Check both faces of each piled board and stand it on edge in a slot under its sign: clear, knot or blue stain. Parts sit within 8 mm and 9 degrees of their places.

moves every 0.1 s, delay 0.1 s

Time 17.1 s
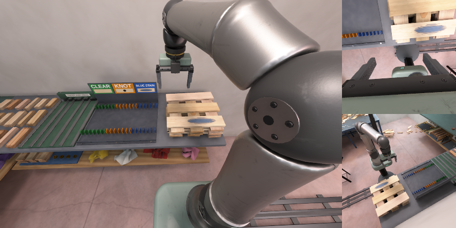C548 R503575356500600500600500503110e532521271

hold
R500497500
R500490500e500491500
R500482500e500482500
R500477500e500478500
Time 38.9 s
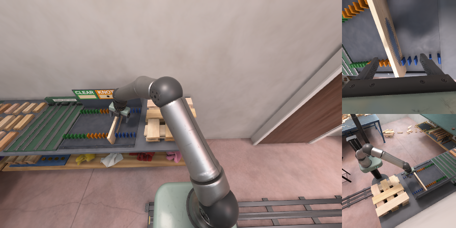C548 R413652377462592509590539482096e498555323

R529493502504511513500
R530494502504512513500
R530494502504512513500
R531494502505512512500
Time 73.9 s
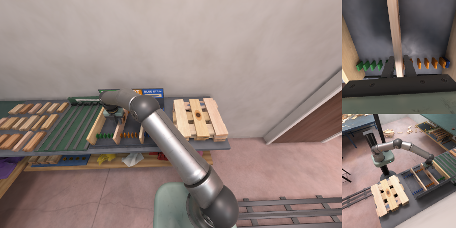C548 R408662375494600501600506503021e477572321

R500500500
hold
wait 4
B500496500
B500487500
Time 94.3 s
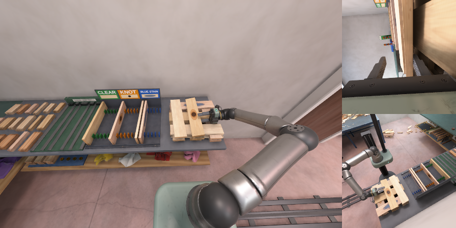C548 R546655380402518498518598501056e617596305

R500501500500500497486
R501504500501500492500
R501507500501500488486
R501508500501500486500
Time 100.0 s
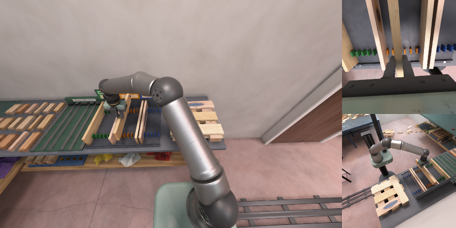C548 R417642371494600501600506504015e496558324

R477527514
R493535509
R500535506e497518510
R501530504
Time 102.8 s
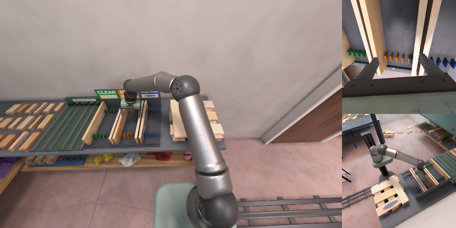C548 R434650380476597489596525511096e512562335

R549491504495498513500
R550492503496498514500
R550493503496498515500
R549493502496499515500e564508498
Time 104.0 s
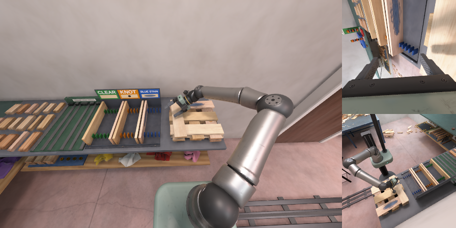C548 R500643382419555482555583506096e592575324

R546504498500506517500
R544505497500507517500
R541506496500507516500
R535507497500506514500
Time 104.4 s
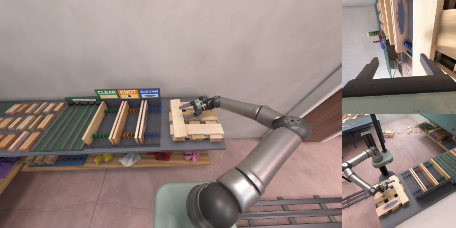C548 R520644381406532491532595502096e611591312

R527507497501505511500e519530478
R517505497500504507500e512521485
R509503498500502503500e506511492
R503502499
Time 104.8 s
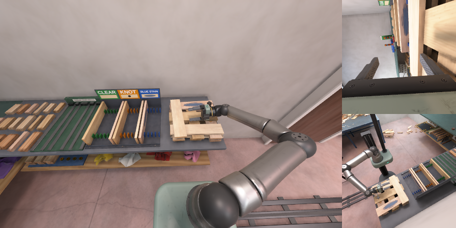C548 R530647379402518498518598501096e620604303

R501501500
hold
hold
R499504500
R496508500
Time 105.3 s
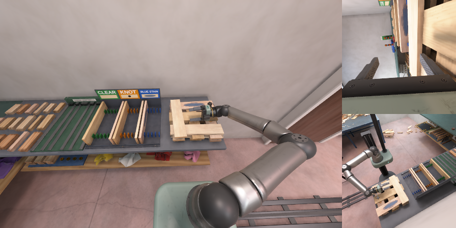C548 R531647379402518498518598502096e620605302

R489515500
R482520499
R477515500
R476506500500501500500
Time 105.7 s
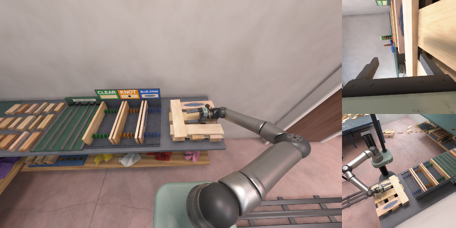C548 R526653379402518498518598502096e619609304

R480501499
R484500499500500500500
R489500500
R494500500
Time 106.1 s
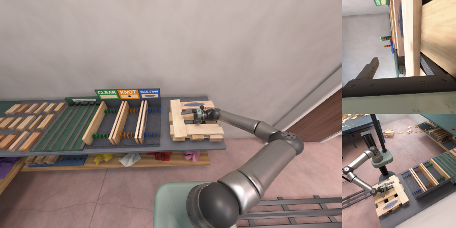C548 R517655379402518499518598501096e618610308

hold
hold
R500500500500500500460
hold
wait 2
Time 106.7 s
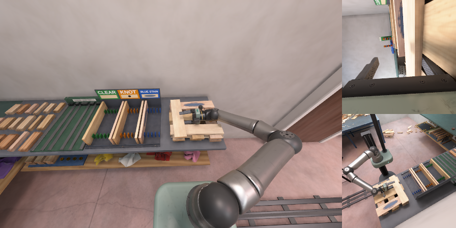C548 R516655379402518499518598501096e617610308

hold
hold
R500500500500500499486
R500503500500500494500
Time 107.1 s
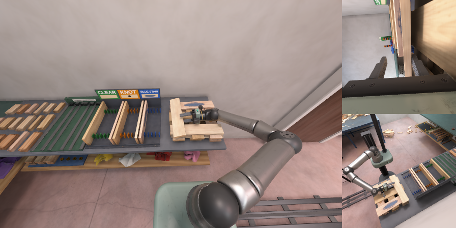C548 R516655379402518499518598501056e617610308

R501506500501500489486
R501507500501500487500
R501507500501500488500
R501505501501500492500
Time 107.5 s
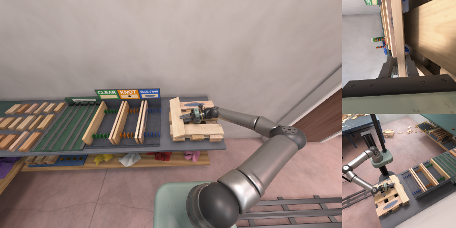C548 R516657379405531499531595502029e615601310

hold
hold
R500499500500500500471
hold
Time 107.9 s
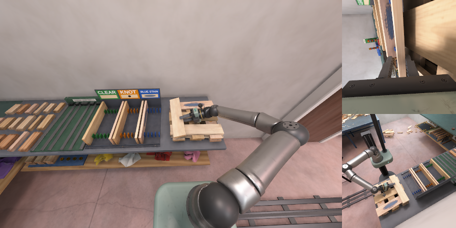C548 R516659379407538499538593503029e614597311

hold
hold
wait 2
R499499500500500498500
R498496499500500495500
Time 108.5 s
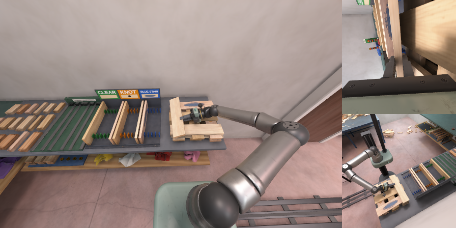C548 R516658379407538499538593503015e614597311

R497493499501500490500
R497489500501500486500
R497487500502500484500
R497486500502499483500
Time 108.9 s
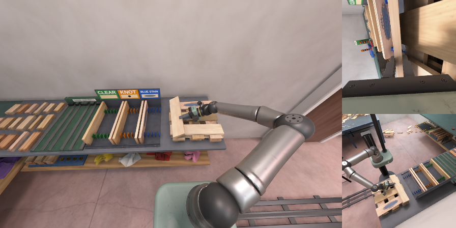C548 R515656379414551500551586503015e609584311

R498487499502499482500
R498488500503500482500
R498490500503500482500e464459497
R499491500502500482500e462463497
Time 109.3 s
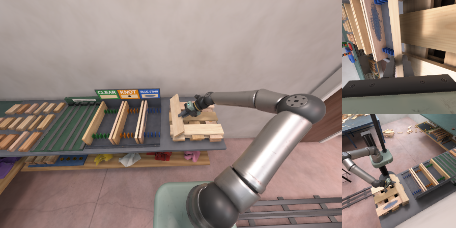C548 R514650379431572501572569506015e595562311

R500491500502500482500
R500492500502500482500
R500494500502499482500
R501496500502499482500
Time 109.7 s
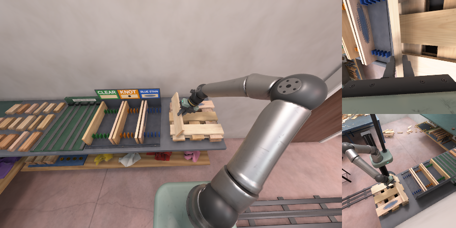C548 R514647379453588503588546507015e577546310

R501496500502500481500
R501496500502500481500
R500497500502500482500
R500498500502500484500
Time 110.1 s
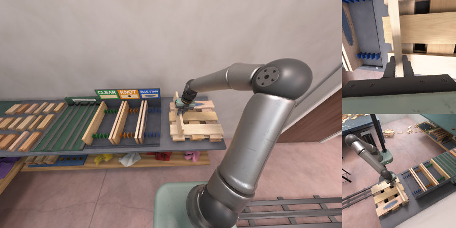C548 R514645379480598505598519508015e559537308

R499499500501500488500
R499499500501500493500
R499499500501499497500
hold
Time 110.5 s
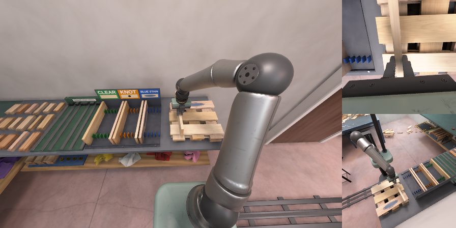C548 R514645379499600506600501507015e549535309

hold
R500500500
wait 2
R500500500
hold
R500500500
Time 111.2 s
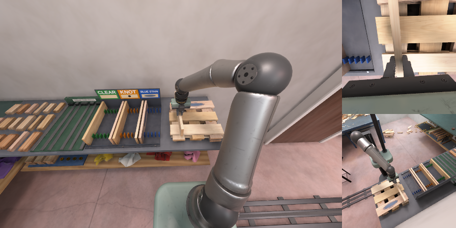C548 R514645379499600506600500508015e549535309

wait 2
R494498499
R487496499
R478496500500500499500
R472498500
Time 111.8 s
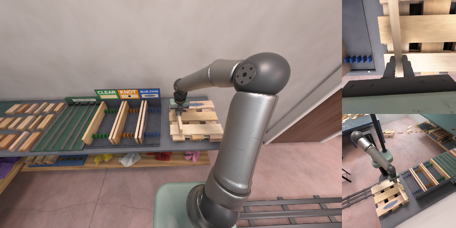C548 R511644378500600506600500508015e548535309

R473503500500500500500e492506510
R480508499
R488511500
R494511500
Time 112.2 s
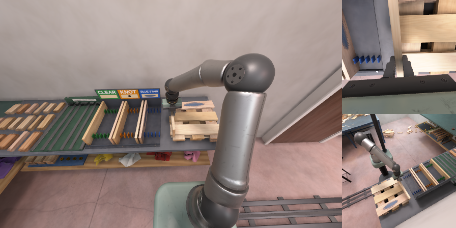C548 R501646378500600506600499508015e544537313

R499509500
R500507500
R500503500504500501500
R500501501508500501500
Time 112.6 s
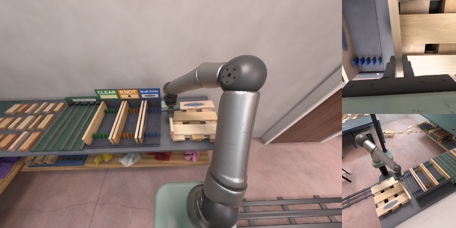C548 R499650378500600506600499508015e543539316

R500501501513500501500
R500501501517500501500
R500501501518500501500
R500501501517500501500
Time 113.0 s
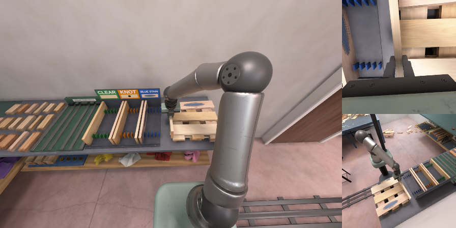C548 R499650379499597523600500508016e539534309

R500501501514500501500
R500501501511500501500
R501501501509500501500
R500500500508500500500
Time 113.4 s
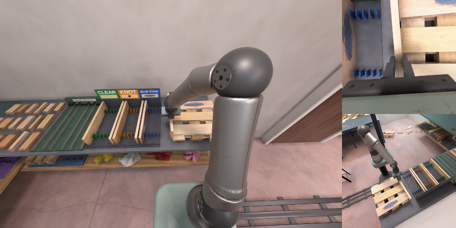C548 R499650380497591542600500508016e532530302

R500500500506500500500
R500500500505500500500
R501500500504500500500
R501500500504500500500
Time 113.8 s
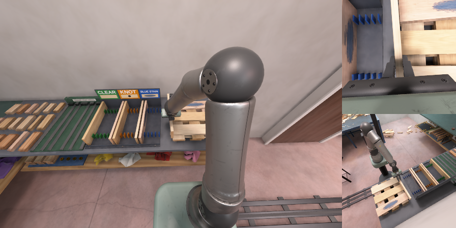C548 R499650379496586550600500508016e525529298

R501500501504500500500
R501500501504500500500
R501500501504500500500
R500501501504500500500
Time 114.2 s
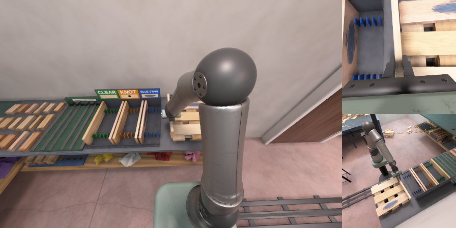C548 R499650380495584554600500508016e521529296

R500501501503500499500
R500501501503500500500
R501501501504500500500
R501501501505500500500
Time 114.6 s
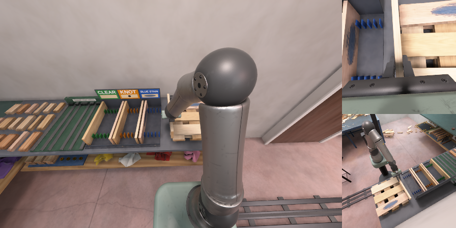C548 R499649380495582557600500508016e522529296

R501501501507501500500
R500501501509500500500
R500501501509500500500
R499501500507500501500
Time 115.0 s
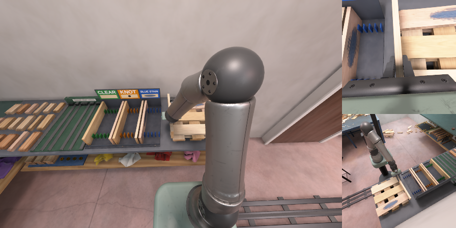C548 R499649380495576564600500508016e526529298

R495498498505500501500
R488494496503500501500
R474490493502501502500
R462489489502501503500
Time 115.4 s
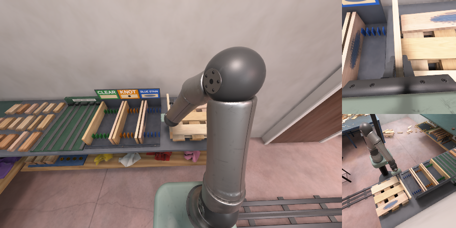C548 R496648379494572569600501508016e527529299

R454491488502500503500e480500493
R452493489501500503500
R449493490501500502500
R449493491501501502500
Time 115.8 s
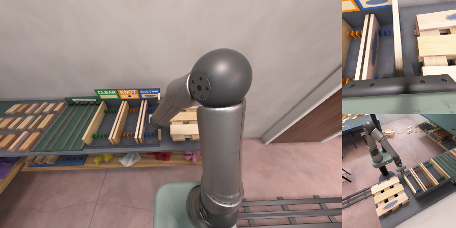C548 R478645374492571570600505507016e519529296

R449494492
R449495494
R448495495501500501500
R448495495
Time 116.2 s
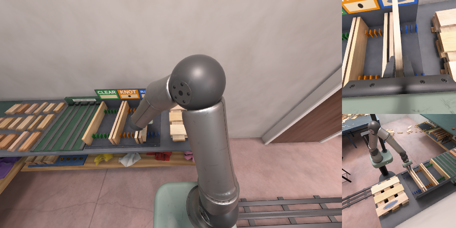C548 R455642371492570571600506505016e510532298

R449495496500500501500
R449495497
R448496498
R448497498500500501500
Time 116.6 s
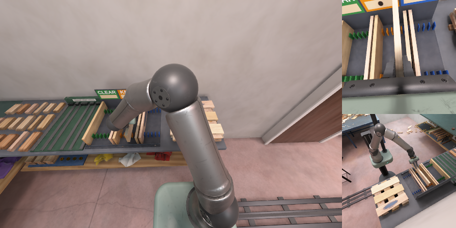C548 R433640369492571570600507504016e499538302

R448497499
R448497500
R449499501500500500500
R451500503
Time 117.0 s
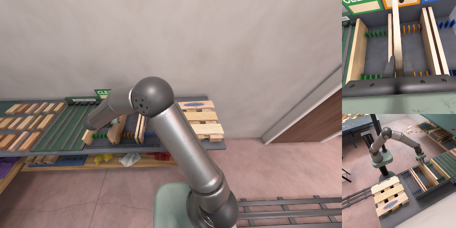C548 R410639369492571570600508504016e487548306

R453500504
R456500504
R460502504500500501500
R462503505
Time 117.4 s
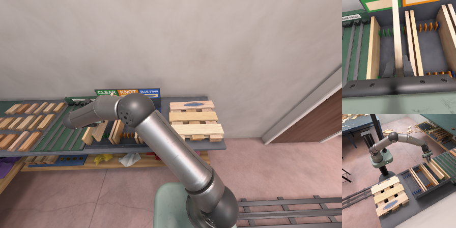C548 R389640370492572569600507503016e474562308

R466504506
R469505507501500501500
R473506507
R478506506501500502500
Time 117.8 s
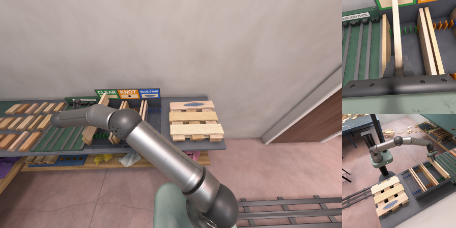C548 R374642373492572569600508503016e463578307

R486504505
R492502504
hold
hold
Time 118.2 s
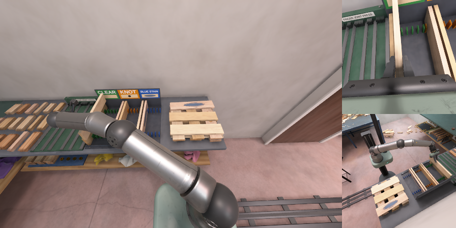C548 R367645375491572569600509503016e457589306

hold
hold
hold
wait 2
R499498500
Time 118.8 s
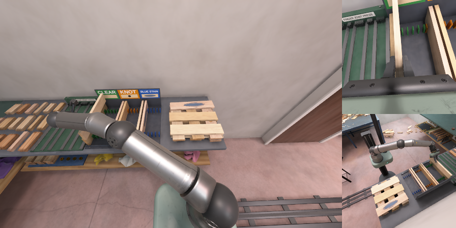C548 R367645375491572569599510503016e457589306

hold
hold
hold
R500503501
R501509501500500500500
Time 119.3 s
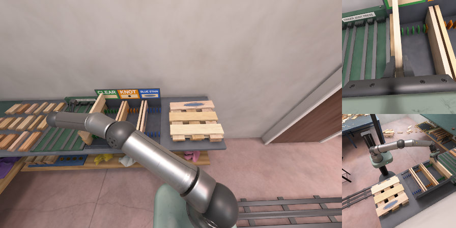C548 R367644375491572569599510503016e457589305

R501521503
R500530504
R499532504500500500500
R500528504
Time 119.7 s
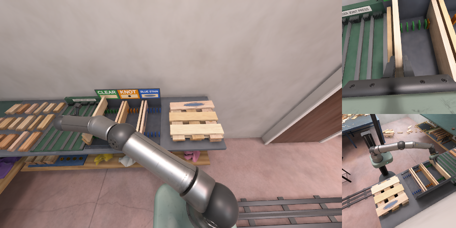C548 R367655376491572569600510503016e456593306

R501524503e498517505
R500520502e498517504
R499515501500500498500e494518497
R498510500500500496500e493521493
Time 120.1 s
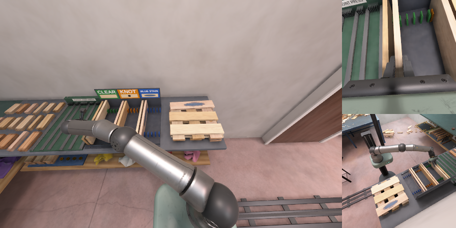C548 R367663378491572568599510503016e455600307

R499508500501500497500e495517495
R500506500e497510497
R500503500500500499500e498507498
Re499504499
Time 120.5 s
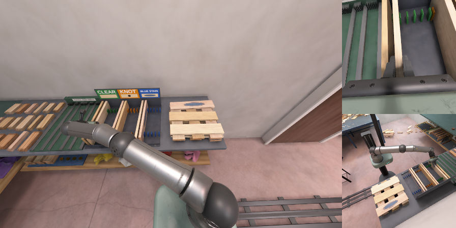C548 R366666378494572569600506503016e453606306

hold
hold
R501504500500500500510
R501504500500500500505
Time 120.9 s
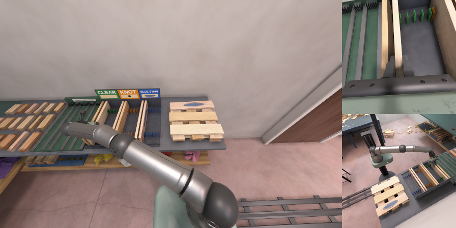C548 R366667378494572569600506503016e452609305

R500502500
R500500500
R500495500
R500484500
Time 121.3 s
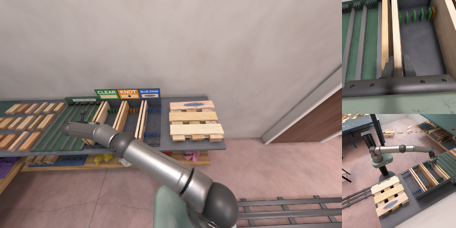C548 R366667378494572569600506503021e453608305

R500474500
R500474500
R500480500
R500489500
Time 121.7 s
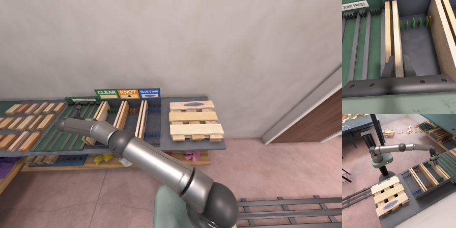C548 R366658378494572569600506503021e453603305

hold
hold
hold
hold
B500494500
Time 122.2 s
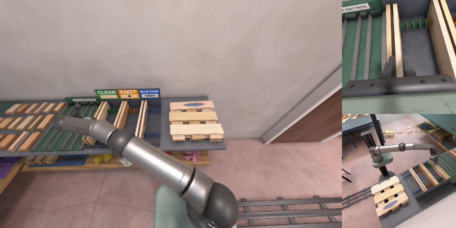C548 R366656378494572569600506503021e453601305

B500483500
B500470500
B500458500
B500449500
